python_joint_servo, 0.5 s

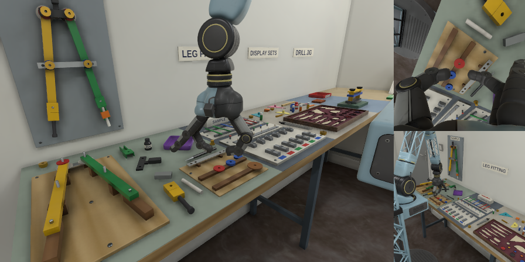R joints -16 25 6 136 -7 19 3, 473 159 63, 0 0 -100, 90 43 0, 35, tips 0 -31 158, 30 121 161, 0 28 160, -30 125 157. Torso joints 489. Camera 140 532 297, 71 -63 -33, -67 -74 -4
arm.servo_j([-0.278, 0.442, 0.098, 2.372, -0.124, 0.328, 0.044])
arm.gripper.move(0.035)
arm.move_thumb(0.000, -0.031, 0.158)
arm.move_index(0.030, 0.121, 0.161)
arm.move_middle(0.000, 0.028, 0.160)
arm.move_ring(-0.030, 0.125, 0.157)
torso.move(0.489)

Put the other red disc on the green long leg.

arm.servo_j([-0.284, 0.456, 0.092, 2.367, -0.126, 0.325, 0.049])
arm.move_index(0.030, 0.125, 0.156)
